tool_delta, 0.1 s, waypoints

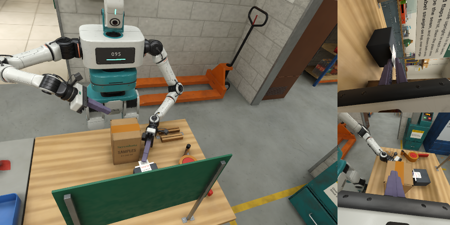R -174 685 701, 75 62 22, 28 1 -96, 0. L 24 916 605, -14 14 -98, -2 -99 -14, 10. Base. Camera 1793, 11 67 73, 99 -17 0

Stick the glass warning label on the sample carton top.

R500500500500500500500 L499500500500501500497 B500500500
